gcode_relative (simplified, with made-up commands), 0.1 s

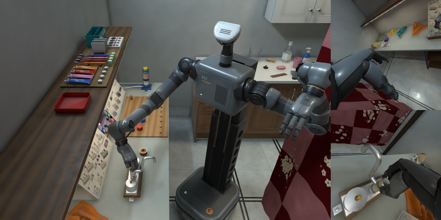R 616 -143 134, 1 1 -100, 21 98 1, 23, tips 17 27 123, 25 67 124, 6 66 124, -13 42 57. L 266 441 545, 0 0 -100, -100 0 0, 96, tips 17 13 122, 29 -106 123, 6 -107 125, -18 -107 121. Base. Camera 1124 594 1158, -58 -56 -60, -69 72 0

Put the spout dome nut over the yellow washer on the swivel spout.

T1 G91 G1 X0.3 Y0.2 Z-2.6 A0.0 B0.0 C0.0 S8.3
